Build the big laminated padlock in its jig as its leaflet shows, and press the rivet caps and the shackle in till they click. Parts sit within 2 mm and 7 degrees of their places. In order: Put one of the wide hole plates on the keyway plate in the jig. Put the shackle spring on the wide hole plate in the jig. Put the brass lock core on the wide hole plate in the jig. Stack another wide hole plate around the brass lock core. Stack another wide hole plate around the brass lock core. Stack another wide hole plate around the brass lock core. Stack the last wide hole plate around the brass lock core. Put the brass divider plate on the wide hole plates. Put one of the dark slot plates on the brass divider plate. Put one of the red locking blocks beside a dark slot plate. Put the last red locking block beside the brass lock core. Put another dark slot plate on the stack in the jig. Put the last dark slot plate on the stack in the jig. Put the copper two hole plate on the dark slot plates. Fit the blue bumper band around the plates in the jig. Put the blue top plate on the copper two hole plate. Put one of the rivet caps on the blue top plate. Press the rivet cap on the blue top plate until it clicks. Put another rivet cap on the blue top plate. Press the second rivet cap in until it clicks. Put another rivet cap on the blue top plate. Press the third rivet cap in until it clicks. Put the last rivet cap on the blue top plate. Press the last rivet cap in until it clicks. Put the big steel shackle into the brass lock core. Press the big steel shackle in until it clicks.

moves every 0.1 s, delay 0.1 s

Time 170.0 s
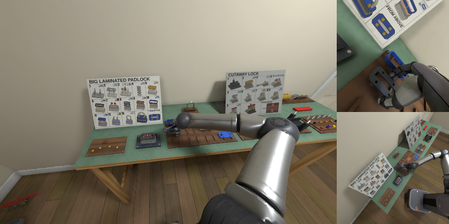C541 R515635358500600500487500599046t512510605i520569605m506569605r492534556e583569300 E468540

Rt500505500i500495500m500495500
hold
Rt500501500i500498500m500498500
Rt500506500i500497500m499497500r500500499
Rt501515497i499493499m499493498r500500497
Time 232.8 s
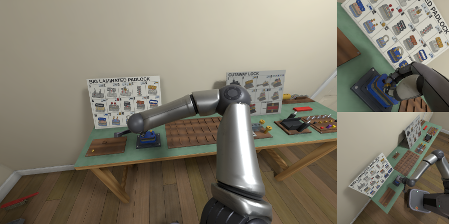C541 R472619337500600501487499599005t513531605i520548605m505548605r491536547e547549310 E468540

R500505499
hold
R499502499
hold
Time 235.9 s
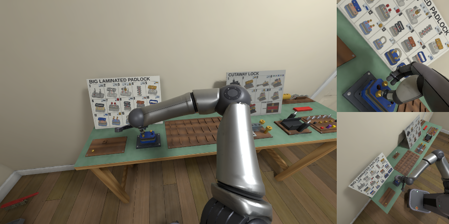C541 R472617342500600500487500599019t513523605i520555605m505556605r492534555e547549310 E468540

R499507499
R500510499
R500510499
Rt500499500
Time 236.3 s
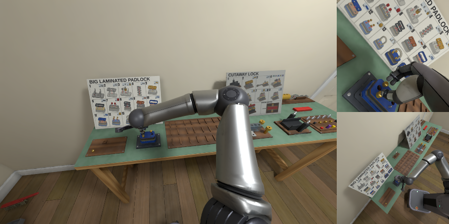C541 R472618342500600500487500599018t512524605i520555605m506555605r492534555e547551312 E468540

hold
hold
hold
R492501498m500499500
R482494495500499499500
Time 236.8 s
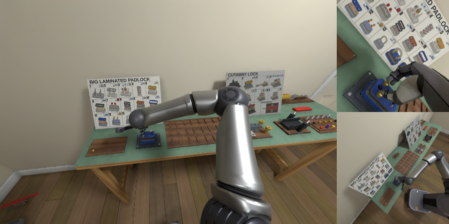C540 R471619342499600500487500599018t512525604i520555605m506555605r492534555e546551312 E468540

R463494491501498500500
R445495485501496500500
R435502481501495500500e441500500
R430508479500494500500t500501500e436507499
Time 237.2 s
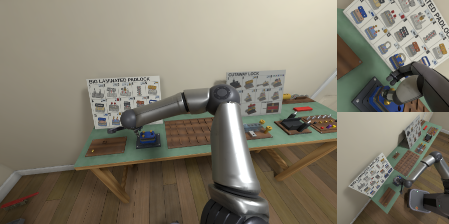C541 R460617339500600500484500599019t513523605i520555605m506555605r492534555e534548311 E468540

R429513480500494500500e436513496
R429515480500493501500e436516492
R429517479500493501500e437519488
R429517479500493501500e438522484
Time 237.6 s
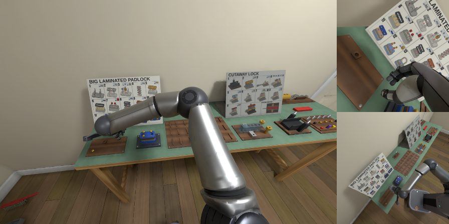C541 R439621333500600500478500597018t513524605i520555605m506555605r492534555e513553309 E468540

R430517479500494501500e440527481
R433516480501495501500e442530477
R443514483501496501500
R455511486
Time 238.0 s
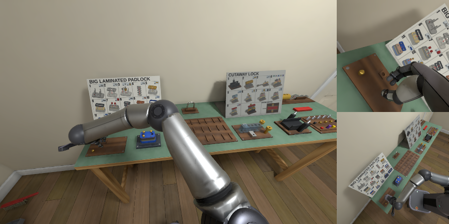C541 R417627326500600500472500596018t513524605i520555605m506555605r492534555e495562302 E468540

R472506491
hold
R495500498500499500500
hold
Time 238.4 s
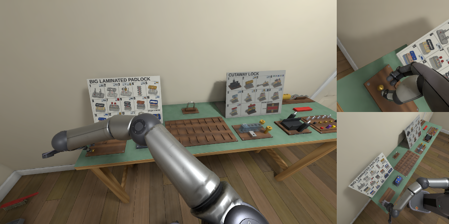C541 R408629323500600500470500595018t513524605i520555605m506555605r492534555e489565298 E468540

hold
hold
R500506500
R500513501
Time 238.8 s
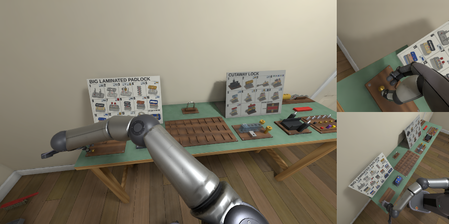C541 R408630323500600500469500595018t513524605i520555605m506555605r492534555e489566298 E468540

R501518501
R501517500
R501512499
hold
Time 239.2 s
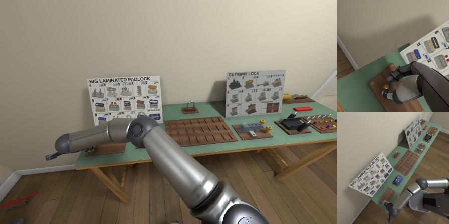C541 R408635324500600500470500595018t513524605i520555605m506555605r492534555e488568298 E468540

hold
hold
R500500499t500504500i500495500m500495500
Rt500505500
Rt500505500i500494500m500494500
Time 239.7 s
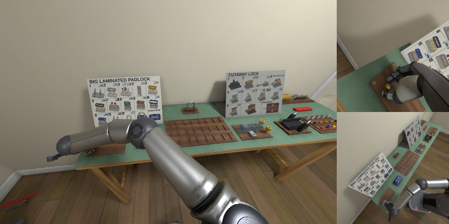C541 R408635324500600500469500595015t513525605i520554606m506553606r492534555e488568298 E468540

Rt500505500i500494500m500494500
Rt500505500i500494500m500494500
Rt500500499i500494500m500499500
Rt500503499i500496499m499498499
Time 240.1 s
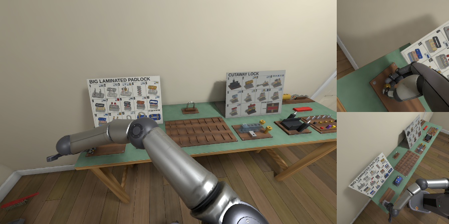C541 R408635324500600500469500595006t513528605i520547606m506548606r492534555e488568298 E468540

Rt500508497i499497498m499496498r500500499
Rt501513497i499497498m499495498r500500497
Rm500495498
R500498499t501510497
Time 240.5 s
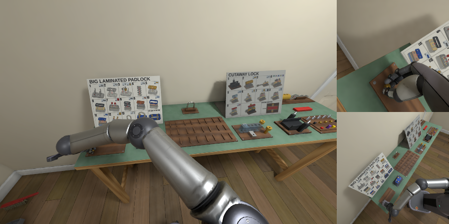C541 R408635324500600500469500595004t513530605i520547605m505547606r492534553e488568298 E468540

R500489499i499495499r500500498
R502477500i499495498r500500498
R512466502501501501500e516479508
R526462504501502501500r500500498
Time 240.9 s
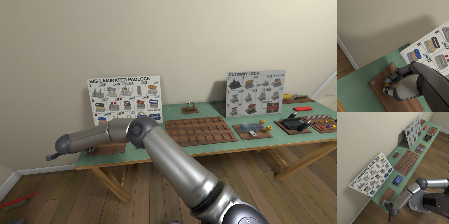C541 R408632324500600500469500595004t513530605i521546606m505548606r492534551e490565298 E468540

R543468507501503500500
R556476509500504500500
R563483511500504500500r500501498e556472522
R567486511499505500500e559477520
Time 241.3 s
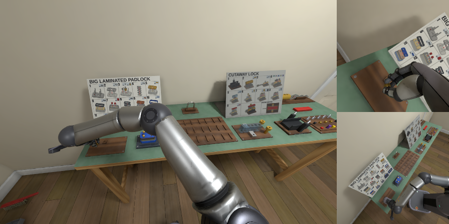C541 R421622327499600501472499596004t513530605i521546605m505548606r492534550e503555305 E468540

R568487511500505500500e560480516
R568487511500506499500e561483512
R568487511500506499500m500494497r500501499
R568488511500505499500
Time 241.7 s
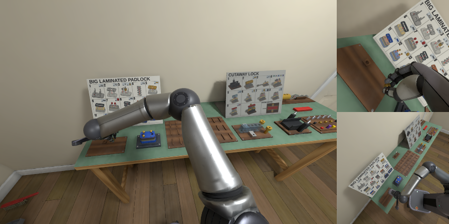C541 R442618331499600501478499598004t513530605i521546605m505548606r492535548e522549310 E468540

R568491511499505500500
R568494511500505500500e565499500
R566498511500505500500e564506498
R562502510
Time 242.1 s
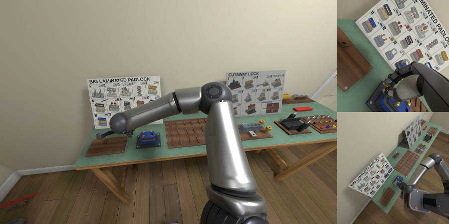C541 R463615335499600501483499599004t513530605i521546605m506547606r492536547e543548310 E468540

R552504508500503499500
R541504506
R525503503
hold
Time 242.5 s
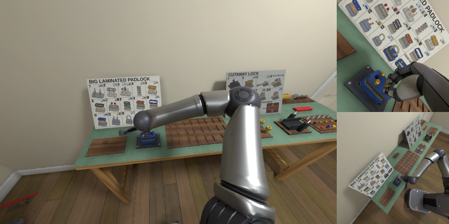C541 R479616338499600501486499599004t513530605i521546605m506547606r492536547e557551309 E468540

hold
hold
R500499499
hold
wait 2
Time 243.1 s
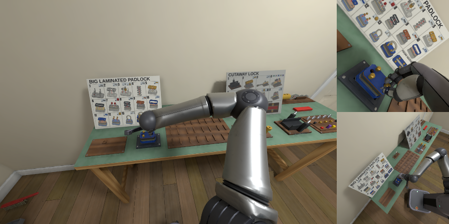C541 R482617339500600501486499599004t513530605i521546605m506547606r492536547e558551309 E468540

R499501499
R499503499
R499505499
R500506499
R500506499
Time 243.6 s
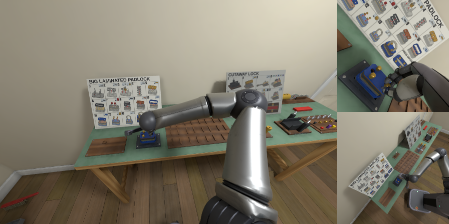C541 R482618339499600501487499599004t513530605i521546605m506547606r492536547e558551309 E468540

R500506500
R499506500
R499505499
hold
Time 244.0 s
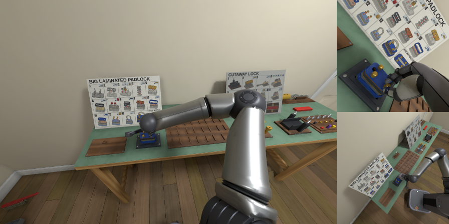C541 R482620339499600501486499599004t513530605i521546605m506547605r492536547e557552309 E468540

hold
hold
hold
Rt500505499i499498500m499497499
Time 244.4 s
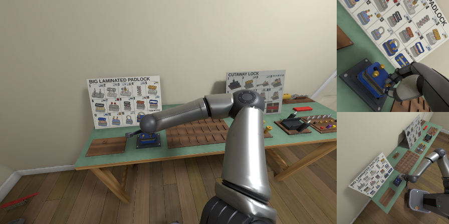C541 R482621339499600501486499599004t513530605i521546605m506547605r492536547e557552309 E468540

Rt500499500i500499500m500499500
Rt500498500i500501500m500502500
Rt500497500i500503500m501503500
Rt500497500i500505500m500504500
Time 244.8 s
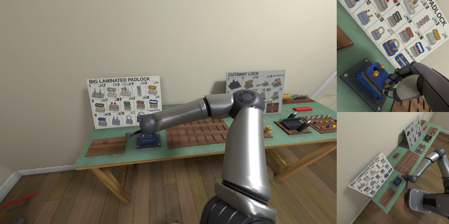C541 R482620339499600501486499599007t513527605i521547606m506548606r492536547e557552309 E468540

Rt500495500i500508500m500508500r500499502
Rt500497500m500508500r500499504
Rm499508500r500498505
Ri499501500m499506500r500499505
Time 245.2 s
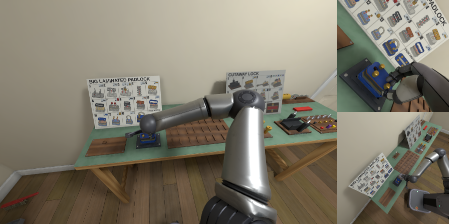C541 R482620339499600501487499599018t513523605i521555606m506554605r492535550e557552309 E468540

Ri499500500r500499504
R499497500r500500503
R499492500
R499488503m500502501
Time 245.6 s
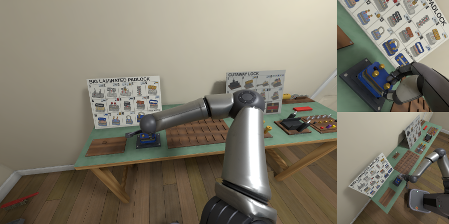C541 R482620339500600501486499599021t513523605i520555606m505558605r492534555e557552309 E468540

R499488507499500500500m501499501
R499491511m501497500
R499495512
R499498510
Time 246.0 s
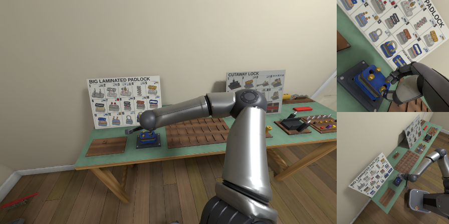C541 R482617341500600500487500599020t513523605i520555606m506557605r492534555e557551309 E468540

R499499506
R499501502
R500504500
R500508499
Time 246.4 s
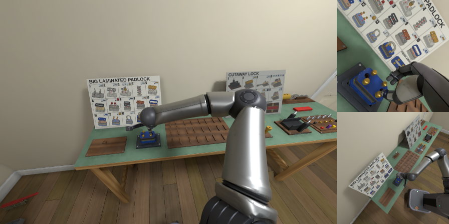C541 R481617343499600500486500599020t513523605i520555606m506556605r492534555e557551309 E468540

R500510499
R500510499e498507504
R500509500499501499500
Rt500499500
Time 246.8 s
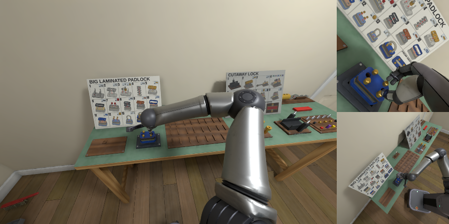C540 R481618344499600500486499599018t512524604i520555606m506556605r492534555e557552310 E468540

hold
R500508500500500499500
R500508500t500499500
hold
Rt501498501
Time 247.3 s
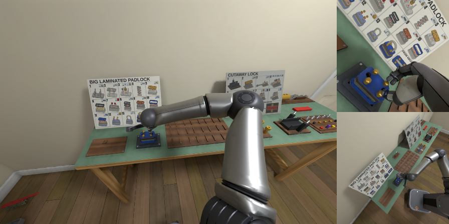C540 R481619344499600500487500599019t512524604i520555606m506556605r492534555e557553310 E468540

hold
R503503503t501495501i500503500m500502500
R508496509t501494501
R518492520t500494501
R531491532
R541492542t499500500
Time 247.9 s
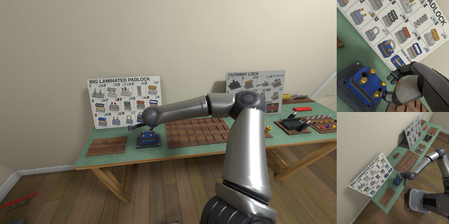C541 R485617347500600499487501599026t514519605i520558606m506558605r492534555e561554308 E468540

R548494548t499502500
R550495551e529520492
R551496552
R551496552
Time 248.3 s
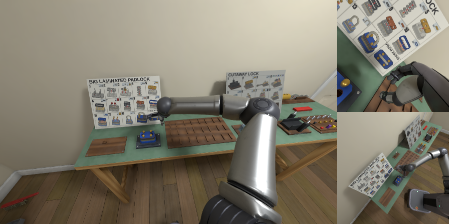C541 R499615362500600499487501599025t513520605i520558606m506558605r492534555e571559306 E468540

R551495552
R551495552
R552495552
R552495553
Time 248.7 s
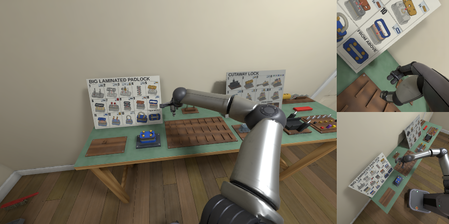C541 R515614379500600499487501599025t513520605i520558606m506558605r492534555e573562305 E468540

R552495553
R551495552e486508511
R549494551e479510515
R545495545
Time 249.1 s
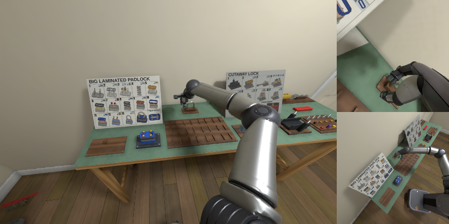C541 R531613397500600499487501599025t513520605i520558606m506558605r492534555e569564309 E468540

R537496538
R526497526
R515497515
hold
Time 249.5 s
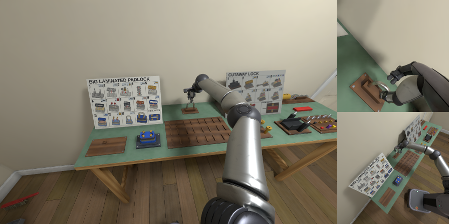C541 R542612408500600499487501599025t513520605i520558606m506558605r492534555e561567313 E468540

hold
hold
hold
hold
R499506498
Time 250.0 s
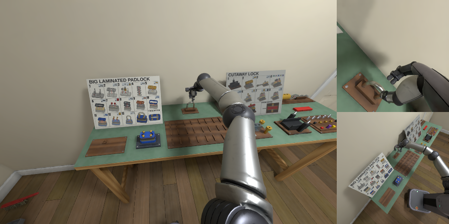C541 R543612410500600500487500599025t513520605i520558606m506558605r492534555e561568313 E468540

R498513498
R498519498
R498519499501500500500
R499513499
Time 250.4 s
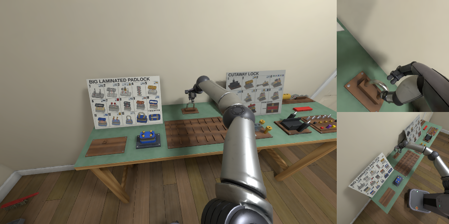C541 R542617410500600500487500599025t513520605i520558606m506558605r492534555e561569313 E468540

hold
hold
hold
hold
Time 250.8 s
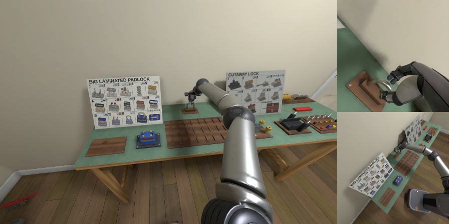C541 R542619410500600500487500599025t513520605i520558606m506558605r492534555e562570313 E468540

Rt500506500i500494500m500495500
hold
Rt500506500i500494500m500495500
Rt500506500i500494500m500495500
Rt500506500i500494500m500495500
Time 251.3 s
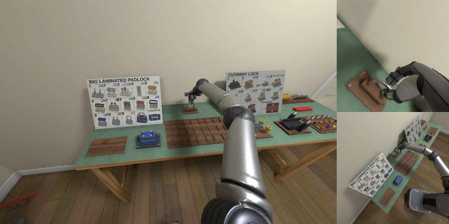C541 R542619410500600500487500599012t513527605i520551606m506552605r492534555e562570313 E468540

Rt500506500i500494500m500495500
Rt500501500i500498500m500495500
Rt500505499i500497499m499499500
Rt501510497i499495498m499497498r500500499
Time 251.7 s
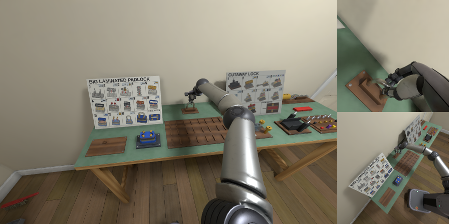C541 R542619410500600500487500599008t513528606i520548606m506548606r492534555e562570313 E468540

Rt501516494i499493497m499496497r500500497
R499492499t501516494i498492497m500494497
R499480498
R492469491r500500498
